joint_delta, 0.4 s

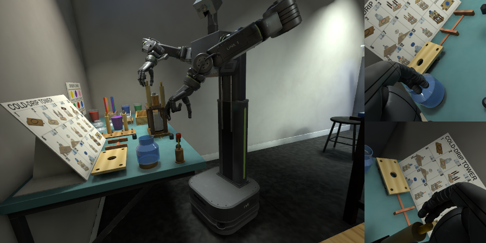R joints 109 29 -110 116 62 -60 78, 498 -16 1032, 1 0 -100, 94 34 1, 33, tips 13 16 105, 20 62 105, 5 62 106, -8 34 55, -18 32 49. L joints 101 71 -126 107 77 -28 13, 503 300 905, 0 0 -100, -87 50 0, 65, tips 13 0 105, 20 -78 105, 5 -78 105, -8 -34 55, -18 -33 50. Torso joints 744. Base. Camera 803 832 1032, -49 -84 -24, -85 52 -7

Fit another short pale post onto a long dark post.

R508501507498517496490501t500499500i500500500m500500500r500500500l500500500 L500500500500500500500501t500500500i500500500m500500500r500500500l501500499 B500500500
